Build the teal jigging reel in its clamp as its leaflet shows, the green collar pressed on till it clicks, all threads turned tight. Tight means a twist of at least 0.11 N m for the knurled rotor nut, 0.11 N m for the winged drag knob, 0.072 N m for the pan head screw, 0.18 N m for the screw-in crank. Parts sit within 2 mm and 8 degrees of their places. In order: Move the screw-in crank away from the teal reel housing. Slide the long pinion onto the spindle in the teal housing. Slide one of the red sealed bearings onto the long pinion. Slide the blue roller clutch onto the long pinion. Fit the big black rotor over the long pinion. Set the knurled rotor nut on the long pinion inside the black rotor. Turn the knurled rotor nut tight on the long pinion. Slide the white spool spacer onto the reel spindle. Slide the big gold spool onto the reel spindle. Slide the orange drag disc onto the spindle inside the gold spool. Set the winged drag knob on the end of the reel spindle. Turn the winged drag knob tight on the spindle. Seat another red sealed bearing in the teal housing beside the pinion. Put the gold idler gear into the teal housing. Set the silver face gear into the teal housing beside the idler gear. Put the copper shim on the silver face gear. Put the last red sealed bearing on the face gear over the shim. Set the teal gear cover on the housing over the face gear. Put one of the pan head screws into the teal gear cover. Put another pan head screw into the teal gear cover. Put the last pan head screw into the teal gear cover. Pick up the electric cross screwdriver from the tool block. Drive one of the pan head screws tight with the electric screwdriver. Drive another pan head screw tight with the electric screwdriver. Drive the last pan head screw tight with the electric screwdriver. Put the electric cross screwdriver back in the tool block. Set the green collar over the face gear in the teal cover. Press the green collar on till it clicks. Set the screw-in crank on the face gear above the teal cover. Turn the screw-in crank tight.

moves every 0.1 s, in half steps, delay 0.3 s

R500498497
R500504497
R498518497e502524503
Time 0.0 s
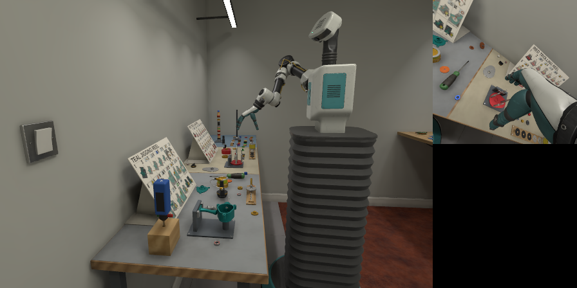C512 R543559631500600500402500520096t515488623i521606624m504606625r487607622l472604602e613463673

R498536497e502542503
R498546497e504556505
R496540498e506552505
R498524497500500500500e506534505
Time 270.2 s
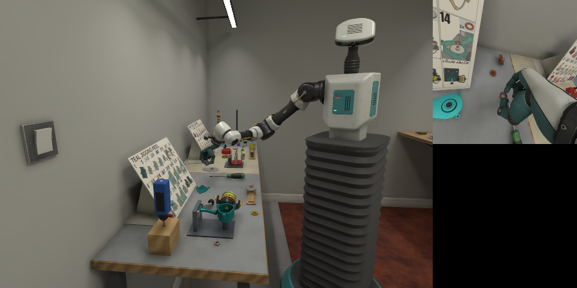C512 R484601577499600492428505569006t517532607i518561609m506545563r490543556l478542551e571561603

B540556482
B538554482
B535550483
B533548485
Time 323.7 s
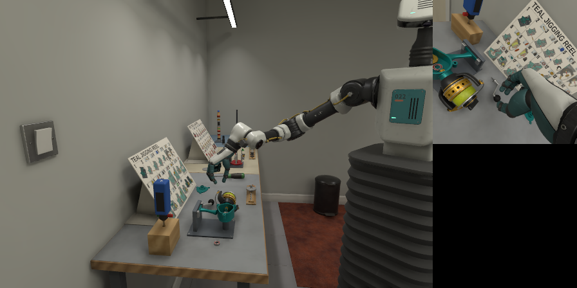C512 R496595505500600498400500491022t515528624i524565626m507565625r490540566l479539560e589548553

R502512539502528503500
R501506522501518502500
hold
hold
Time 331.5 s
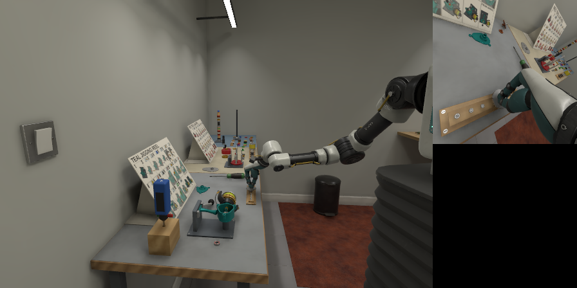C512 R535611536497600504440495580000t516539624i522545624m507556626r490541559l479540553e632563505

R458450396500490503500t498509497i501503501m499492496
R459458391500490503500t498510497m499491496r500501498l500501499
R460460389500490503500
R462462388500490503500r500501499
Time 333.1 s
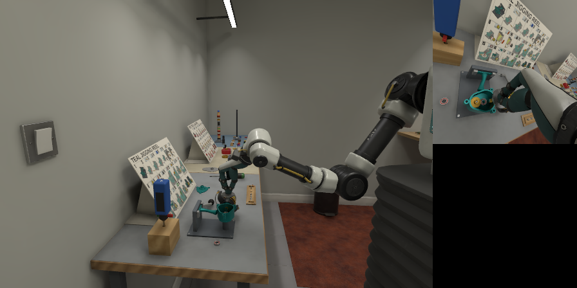C512 R502590461496600504422494562000t516539624i522545624m506556626r490543556l478542551e597574438

hold
hold
hold
hold
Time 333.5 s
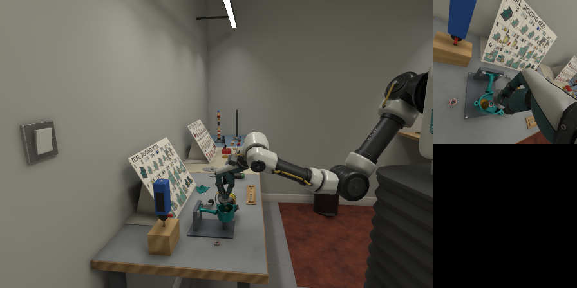C512 R501592458496600504421494561000t515539624i522544624m506556626r490543556l478542551e597574437

hold
R504496499
hold
Rt496509496i501505501m500491495
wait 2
R503506498503500500500
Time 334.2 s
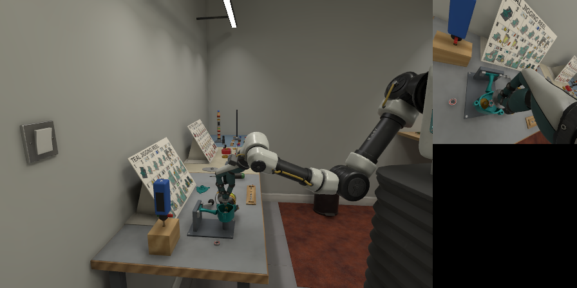C512 R501592459496600504421494561000t515539624i522544624m506556626r490543556l478542551e597574437

R505516496507500500500
R505524496
R503524498
R503524498
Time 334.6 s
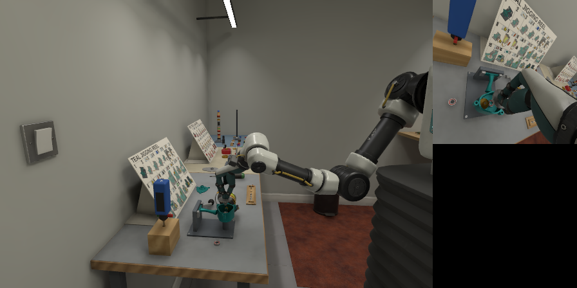C512 R502593459496600506421493561000t514539624i522545624m506556626r490543556l478542551e598574437

R503522498
R502514499
R502508499
hold
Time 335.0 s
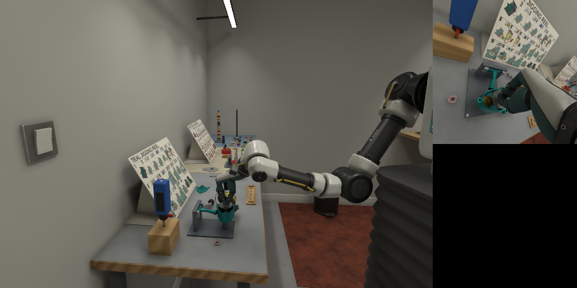C512 R502599458496600507421493561000t514539624i522545624m506556626r490543556l478542551e600575437

hold
hold
R502498499
R502500499t498509497
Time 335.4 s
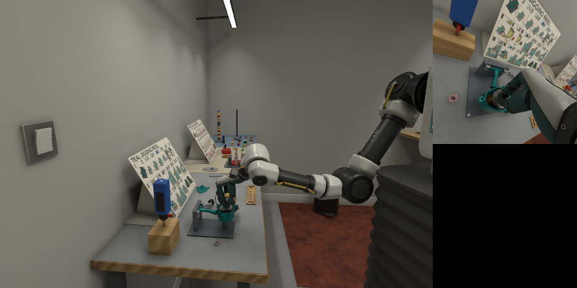C512 R502600458496600507421493561000t514539624i522545624m506556626r490543556l478542551e600576437

R502502499
R503502498
hold
hold
hold
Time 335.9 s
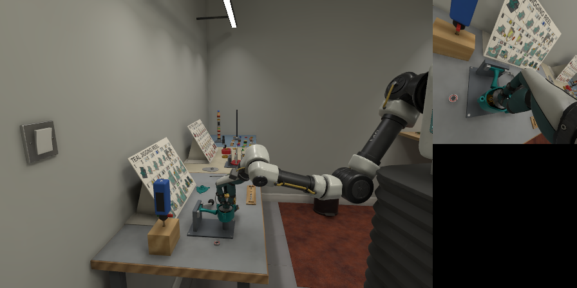C512 R502601459496600507421493561000t514539624i522545624m506556626r490543556l478542551e600576437

R502496499t498507498i501503501m500493497
Rt499502499i500501500m500498499
Rt500499500m500501500
Rt500497500i501504501m500503500
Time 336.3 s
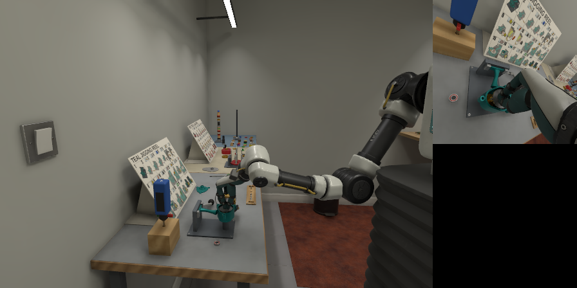C512 R502602458496600507421493561000t514538624i522545624m506556626r490543556l478542551e601576437

Rt500495500i501509503m500505500
Rt501493500i502517503m500508499r500498503l500498503
Rt501496500i502517503m500504499r500497504l500499503
Ri501511500m500501499r500498507l500499504
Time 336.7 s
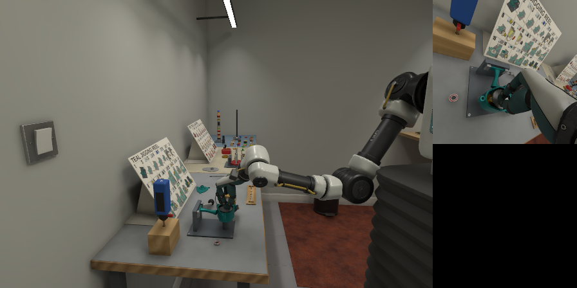C512 R502601458496600507421493561002t514535624i521544623m506560626r490543556l478542551e600576437

Ri501507500l500500503
Rm500499500r500500504
Rl500500502
R503486498r500500502
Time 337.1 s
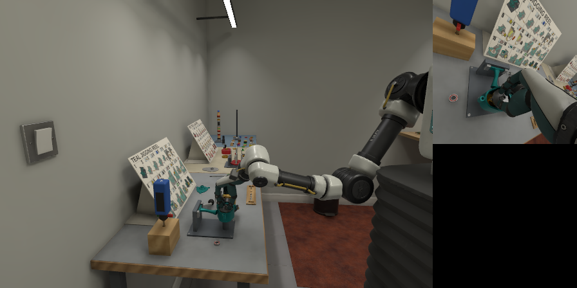C512 R502601458496600507421493561016t515531624i523560625m506564625r490540563l478541556e600576437

R503476498
R500464497l501499502
R502458499
R502456499
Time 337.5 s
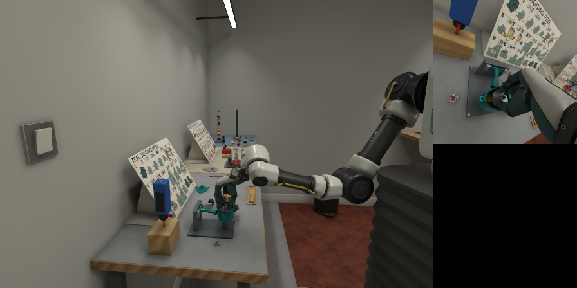C512 R502600458496600507421493561017t515531624i524563626m506563625r490540566l478541558e600575437

R502464499
R502476499
hold
hold
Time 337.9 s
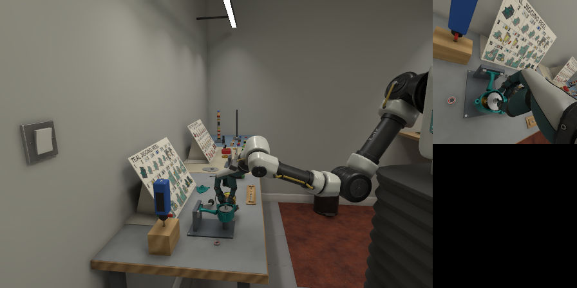C512 R502593459496600507421493561017t515531624i524563626m506563625r490540566l478540559e598574437

hold
Rt500499500i500502500m500499500
Rt500490502i499513502m499493496
Rt500475502i498528502m499482477
Rt501465500i495535499m500483461
Rt501468497i495528496m501490462
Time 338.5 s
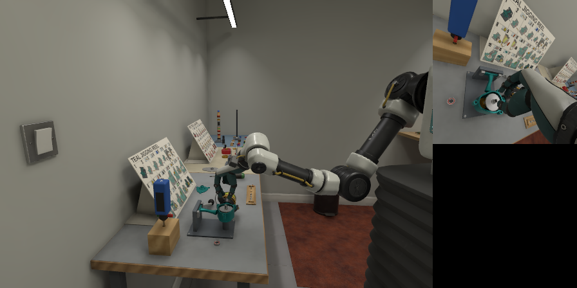C512 R502592459496600507421493561018t515530624i524564626m506562625r490540566l478540559e598574437

Ri494515496m501499475
Rt500492498
Rm500500495
hold
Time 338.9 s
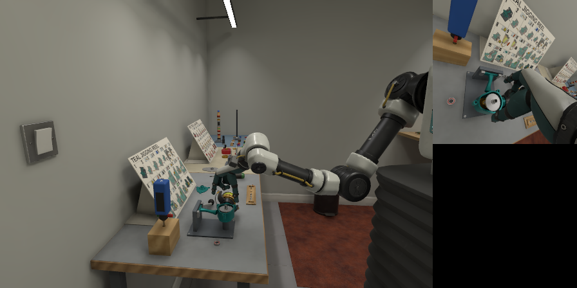C512 R502592459496600507421493561066t515492624i518603625m506543582r490540566l478540559e598574437

R507500520500502500500t500511501i500489501
R516508561498506501500
R523516596498510501500t500513500i500487499
R527520610497512502500t500511495i500487489
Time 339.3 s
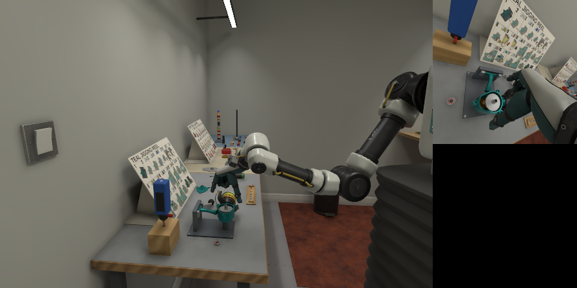C512 R502592459496600507421493561071t515489623i515605624m506543574r490540566l478540559e598574437

R530518608497512502500t500512488i500485483
R535518607498512501500t500511484i500489486
R536518606498512501500t500509487i501490493
R538518605498514501500t501512493i501491498
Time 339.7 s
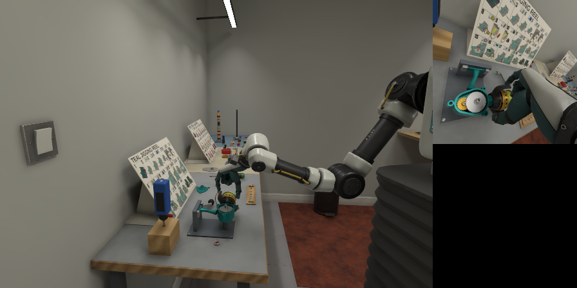C512 R506595477496600505425493566042t516507622i516583618m506543574r490540566l478540559e602577454

R541518602497514500500t500505499i500497499
R544520603499514498500t501510497i502490496m500500498r500500498l500500499
R547518603499512498500t500501499i500498500m500501500r500500501l500499500
R548518602499514498500t501500500m500500501r500500501
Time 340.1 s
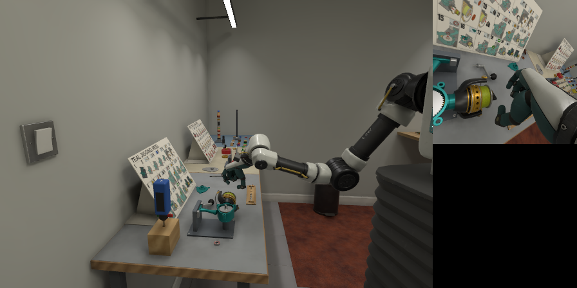C512 R513600498495600504432494573021t516521607i517570607m506543574r490540566l478540559e610576473

R548516602497514500500t500499500i500500501m500500501r500500501
R550516601499514498500t501509498i502491497m500500498r500500498l501501498
R553512601499514498500t500502500i500501500m500500501r500500499l501500500
R554512600498514497500m500500501r500500501
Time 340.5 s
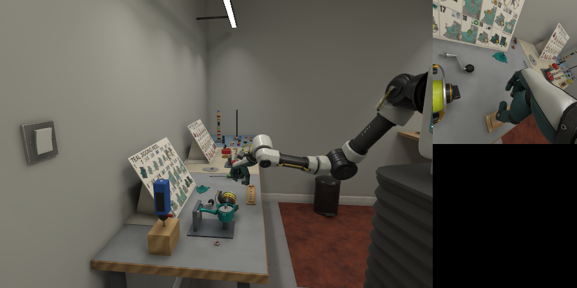C512 R521604519497600503439496579017t517523606i517568607m506543574r490540566l478539559e619571490

R556510598498514497500r500500501
R557508597498516497500i499502501
R550506585499514498500
R539502563499510498500
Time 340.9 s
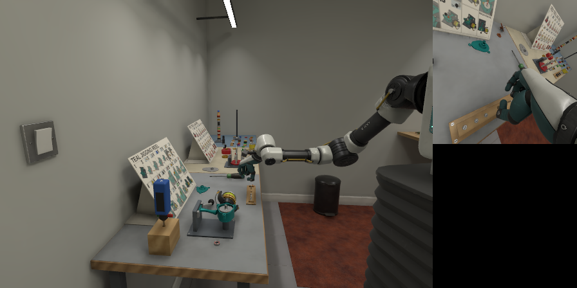C512 R532608539499600501446498584014t517526606i518567607m506543574r490540566l479539559e627561505

R524500534500506500500
R511498514
hold
hold
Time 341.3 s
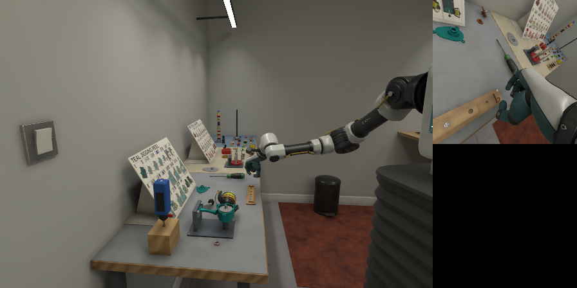C512 R541609555500600500453500588015t517526606i517569608m506543574r490540566l479539559e632553513

R500496497
R503496498500498500500
R510500500500490500500
R517504502500482500500
